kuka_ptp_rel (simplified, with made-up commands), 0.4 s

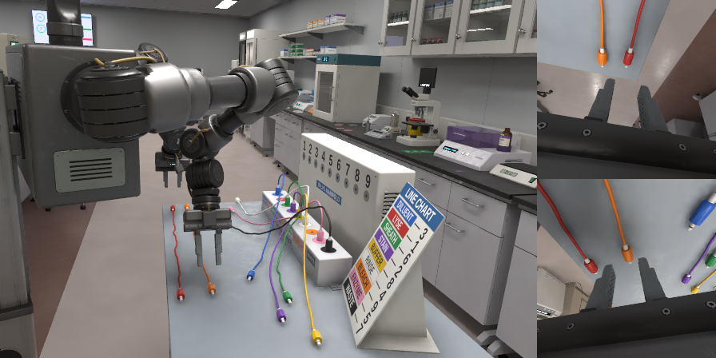R joints 96 -12 -127 116 -68 11 -39, 311 -110 65, -14 -42 -90, 95 -31 0, 32. L joints 105 37 -136 126 -78 -22 -114, 430 406 111, 16 41 -90, -93 36 0, 32. Torso joints 814. Base. Camera -117 -952 519, 55 79 -25, 83 -56 5

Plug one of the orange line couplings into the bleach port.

R: PTP_REL {A1 -4.67, A2 1.23, A3 -3.01, A4 -1.73, A5 -0.60, A6 -4.08, A7 -1.61}
L: PTP_REL {A1 0.47, A2 0.06, A3 0.07, A4 0.31, A5 -0.19, A6 0.37, A7 0.09}
SET_torso({t1 -3.1})
